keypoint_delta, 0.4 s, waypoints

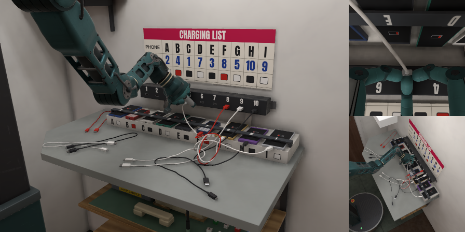R 43 356 1215, 43 61 66, -57 -38 72, 9, tips 0 -16 137, 16 9 136, 3 -2 128. Base. Camera 491, -1 33 95, 100 3 0

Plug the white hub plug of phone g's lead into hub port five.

R500500500498492511508499497t500515489i480490484m506496494
